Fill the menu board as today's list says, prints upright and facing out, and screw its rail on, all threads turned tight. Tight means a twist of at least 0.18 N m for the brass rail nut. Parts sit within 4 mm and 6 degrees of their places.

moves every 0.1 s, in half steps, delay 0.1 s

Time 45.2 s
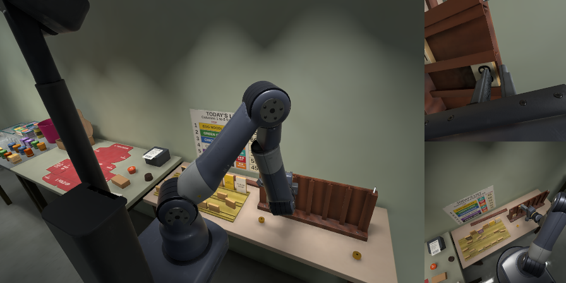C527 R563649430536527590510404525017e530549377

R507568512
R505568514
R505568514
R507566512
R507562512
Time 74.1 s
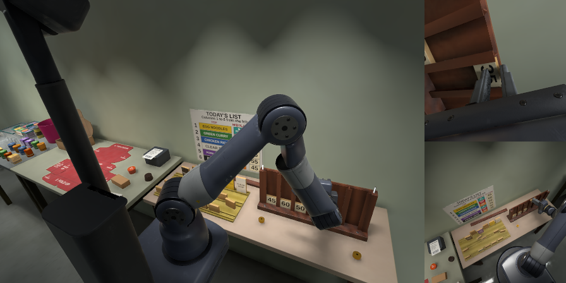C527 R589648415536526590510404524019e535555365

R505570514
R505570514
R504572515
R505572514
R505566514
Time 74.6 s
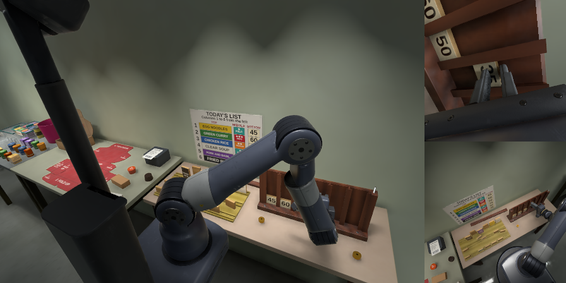C527 R589666415536526590510403524019e545569364

R505556514
R504544515
R504530515
R505518514
hold
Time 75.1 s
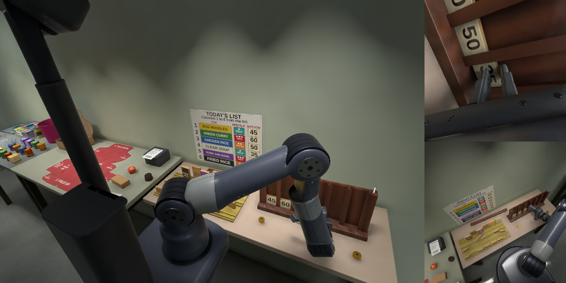C527 R589679415536526590510404524019e550580364

hold
hold
R497498500
R485494487499498498513
R454490480483494498500
R424488483465488494500
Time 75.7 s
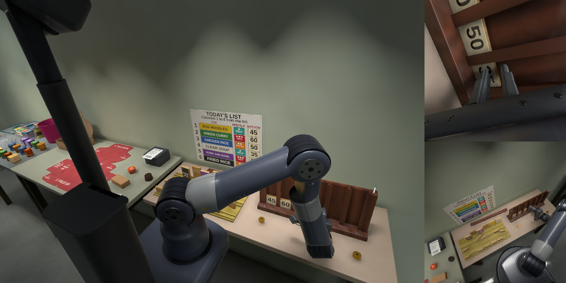C527 R588679414535527590510404525025e549580363

R401490503448480492500
R393494522438472492500
R386496529437466493500
R386496529438462495500
R388494528442458497500
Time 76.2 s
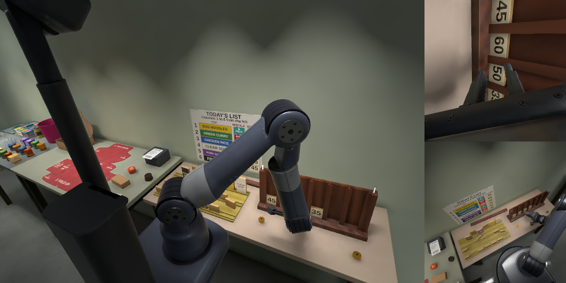C527 R560677416519568571492429570032e532552376

R389492530448456497500
R392492533455454497500
R393494534460452498500
R397494536468452497500
R399494540474450495500
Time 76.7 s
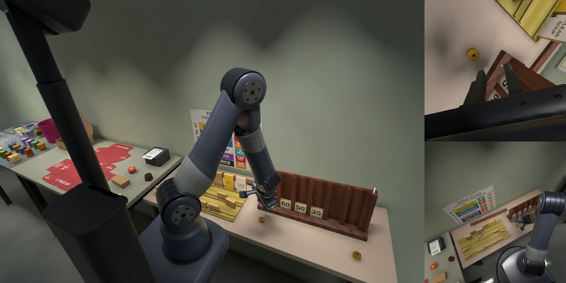C527 R533676424500591541460462583032e515540392

R399494545476448495500
R401496546482448496500
R403496547486448495500
R402496553491446495500
R404496556495444491500
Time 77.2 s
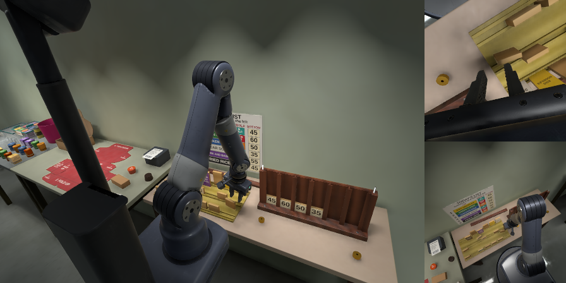C527 R506674436490598519423480560032e496536407

R407498556498446491500
R408498558500446490500
R409500559500444490500
R409498559500446493500
R409498559500446493500
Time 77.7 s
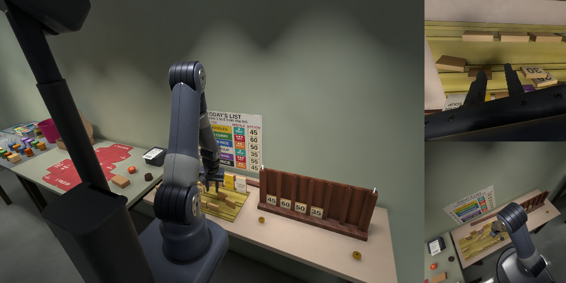C527 R481674452493599512401491514032e478536418

R411500558500446493500
R411500558500446493500
R409498559500444493500
R409498559498444494500
R411500558498446494500
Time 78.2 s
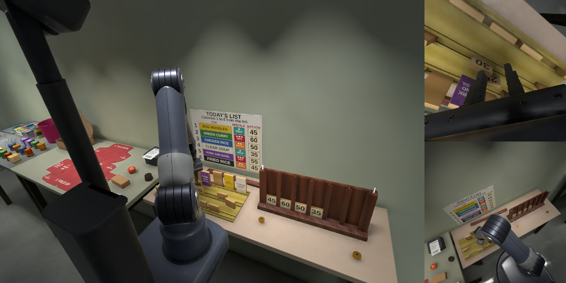C527 R456674469495600507407498463032e461540425

R409500559498446494500
R411502558496446495500
R416504555496448495500
R427506546498456497500
R441508538498464497500
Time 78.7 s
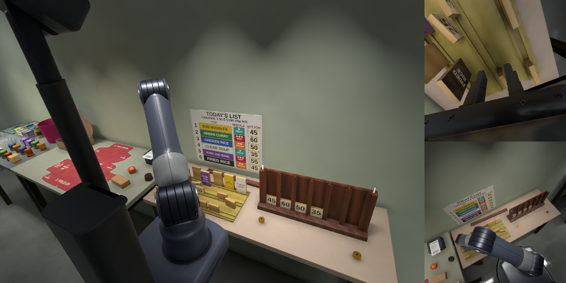C527 R432675485499600502437501422032e446549433

R461510525499476498500
R478512514500486500500
R491508505500494500500
hold
hold
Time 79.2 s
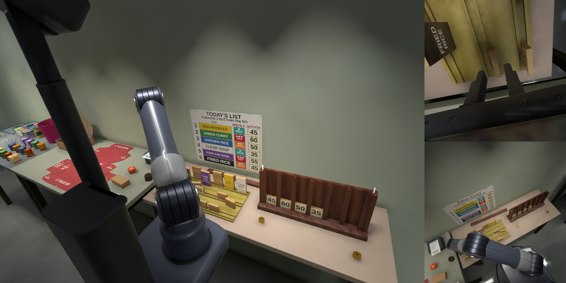C527 R422678491500600500455500411032e440556437

hold
R502498499
hold
R504498499
hold
R503498498
hold
